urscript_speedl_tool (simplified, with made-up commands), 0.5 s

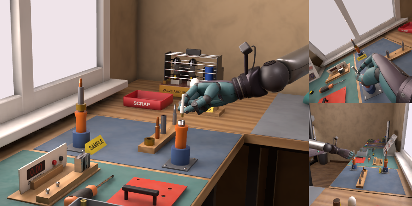R 85 326 1242, -70 45 -55, -62 0 79, 1, tips 16 35 124, 16 57 125, 7 45 64, -10 42 58, -22 41 52. Camera 471, 1 25 97, 100 -2 0

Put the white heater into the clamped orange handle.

speedl(in_tool([-0.006, 0.001, 0.007, 0.01, 0.01, 0.01]), a=5)
rq_move(255)
set_thumb([0.000, 0.000, 0.000])
set_index([0.000, 0.000, 0.000])
set_middle([0.000, 0.000, 0.000])
set_ring([0.000, 0.000, 0.000])
set_little([0.000, 0.000, 0.000])
